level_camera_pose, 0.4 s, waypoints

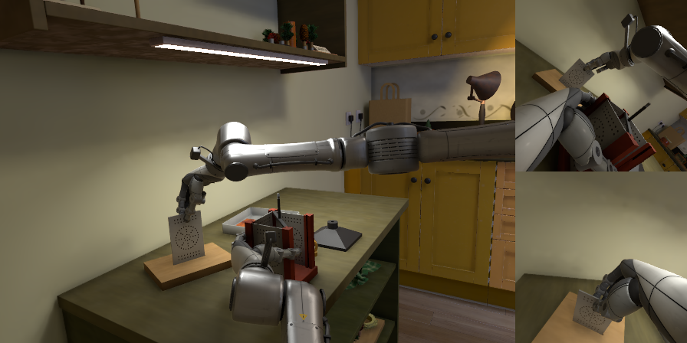R -195 271 861, -31 94 -15, -56 -5 83, 0, tips 17 44 134, 26 58 135, 6 57 135, -11 43 66. L 14 307 736, 59 13 80, 80 0 -60, 104, tips 9 8 132, 25 -119 130, 7 -114 134, -11 -116 130. Base. Camera 409, -1 19 98, 100 6 0
R451568465469594485444495583000t500500500i500500500m500500500r500500500 L503577434559513580580500440104t500500500i500500500m500500500r500500500 B500500500

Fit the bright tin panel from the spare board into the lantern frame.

R451562465469594485444495583000t501512496i499495498m500494497r500501496 L504577434559514580580500440094t496488501i500511504m499504501r501507502 B500501500
